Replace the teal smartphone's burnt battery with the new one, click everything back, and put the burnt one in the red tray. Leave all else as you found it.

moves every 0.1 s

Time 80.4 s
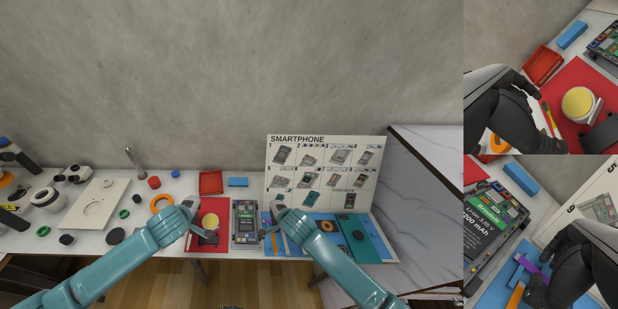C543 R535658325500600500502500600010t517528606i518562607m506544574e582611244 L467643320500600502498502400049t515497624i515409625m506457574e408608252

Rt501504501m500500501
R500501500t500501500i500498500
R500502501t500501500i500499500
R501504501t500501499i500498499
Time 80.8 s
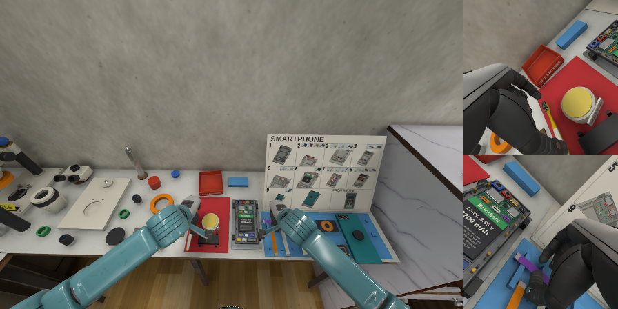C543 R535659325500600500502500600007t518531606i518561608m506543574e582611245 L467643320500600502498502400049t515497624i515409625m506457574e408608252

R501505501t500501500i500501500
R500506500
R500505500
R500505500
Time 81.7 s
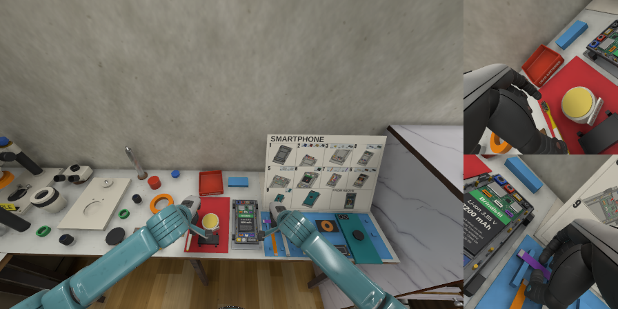C543 R535661326500600500502500600003t518534607i518560608m506543574e582612244 L467643320500600502498502400049t515497624i515409625m506457574e408608252

Ri501495500
Rt500501500i500495500
Rt500499499i500498499m500500499
Rt500500498i500498498m500500497
hold
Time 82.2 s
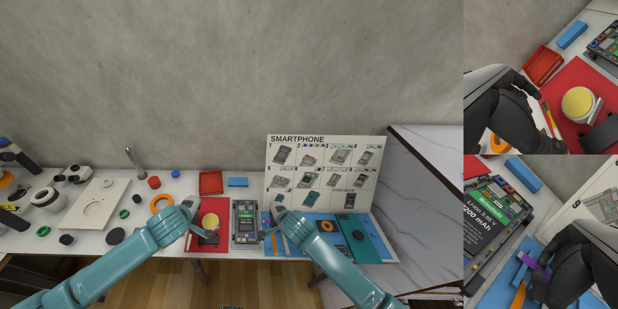C543 R535661326500600500502500600001t518534606i519557608m506543573e582612244 L467643320500600502498502400049t515497624i515409625m506457574e408608252

Rt500503499i500497499m500500497
Rm500500497
Rm500500497
Rm500500497
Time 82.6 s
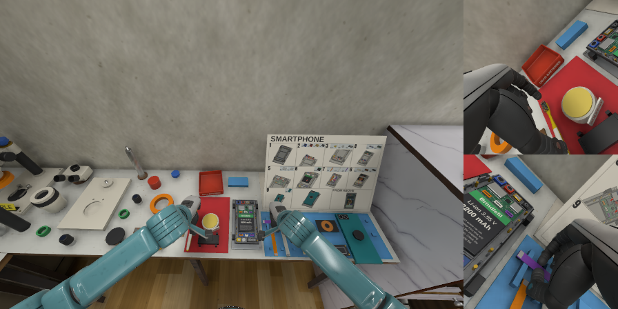C543 R535661326500600500502500600001t518534606i518557608m506544569e582612244 L467643320500600502498502400049t515497624i515409625m506457574e408608252

R500497500
R500491500500499500500
R499487500500493500500
R498487500500483500500
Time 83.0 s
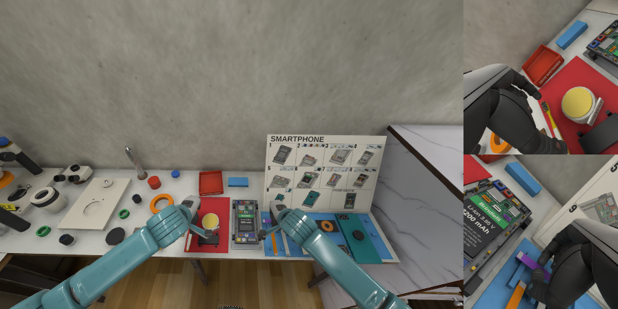C543 R535658326500600500498500600001t518534606i519556608m506544567e583611245 L467643320500600502498502400049t515497624i515409625m506457574e408608252

R496488499500477500500
R494489499500475500500
R491491498500474500500
R489493498500474500500
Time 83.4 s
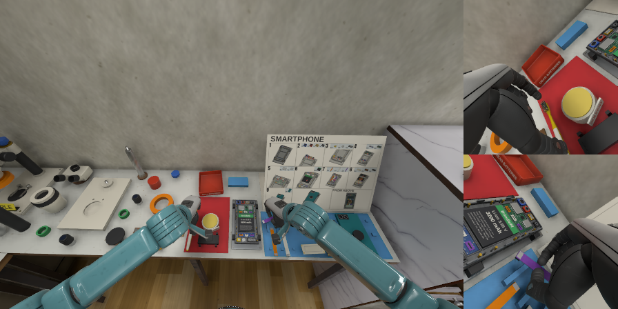C543 R532653325500600500462500593001t518534606i519556608m506544567e592606250 L467643320500600502498502400049t515497624i515409625m506457574e408608252

R488495498499474501500
R488496497499474501500
R488498497500475500500
R487499497500475500500
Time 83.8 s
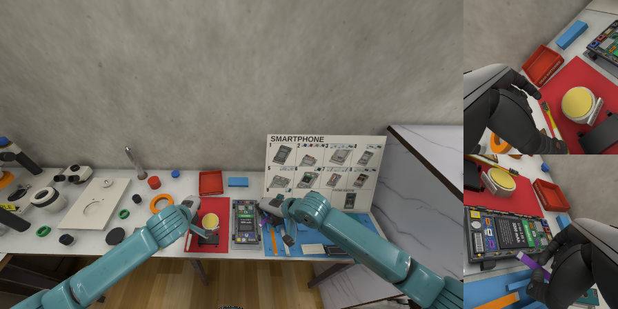C543 R527652324500600500430500572001t518534606i519556608m506544567e597600258 L467643320500600502498502400049t515497624i515409625m506457574e408608252

R487500497500474500500
R487500497500474500500
R487500496499474500500
R487500496499474500500
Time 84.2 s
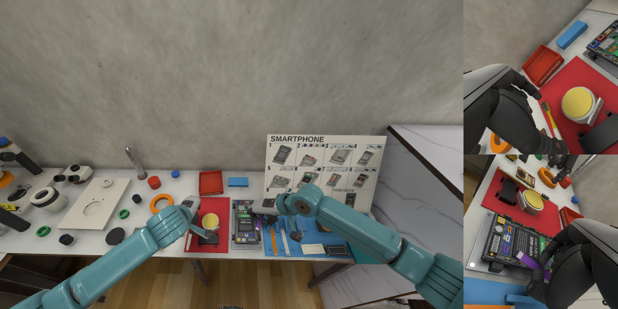C543 R522652322500600500408500540001t518534606i519556608m506544567e596596266 L467643320500600502498502400049t515497624i515409625m506457574e408608252

R487501496500474501500
R486503497500475501500
R488506497500480500500
R491509497500488500500
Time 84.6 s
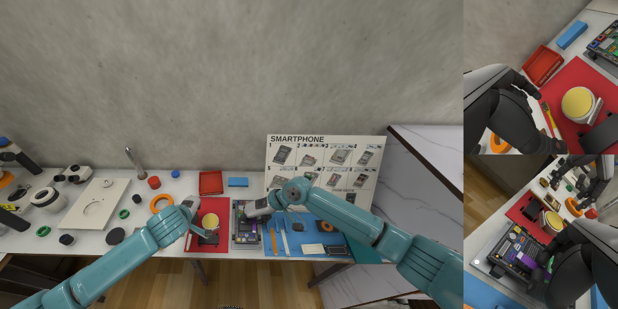C543 R516653321500600500400500506001t518534606i519556608m506544567e591594273 L467643320500600502498502400049t515497624i515409625m506457574e408608252

R495508498
R498504499
hold
hold
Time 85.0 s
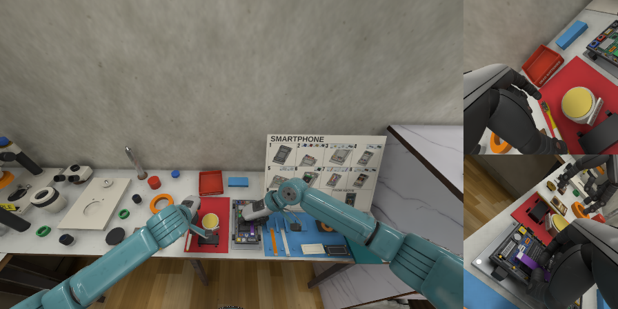C543 R515655320500600500400500502001t518534606i519556608m506544567e589595274 L467643320500600502498502400049t515497624i515409625m506457574e408608252

hold
R500502500
R499503501
R499504501
R500503501
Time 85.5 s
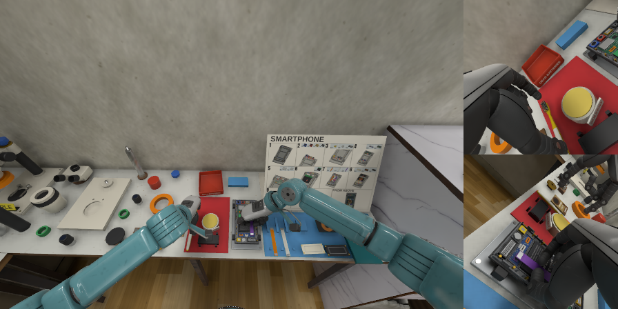C543 R514656321500600500400500502001t518534606i519556608m506544567e588595274 L467643320500600502498502400049t515497624i515409625m506457574e408608252

R500504500
R500504500
hold
Rt500502499i500498499m500500499
Rt500501500i500499500
Rt500499500i500501500m500500501
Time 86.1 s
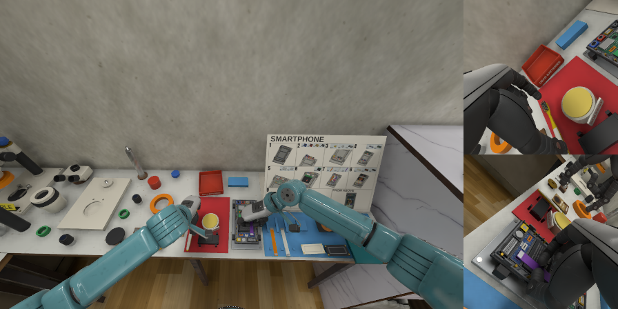C543 R514657321499600500400499502001t518534606i519556608m506544567e588596274 L467643320500600502498502400049t515497624i515409625m506457574e408608252

Rt500498500i500502500m500500501
Rt500497500i500503500
Rt500498500
hold
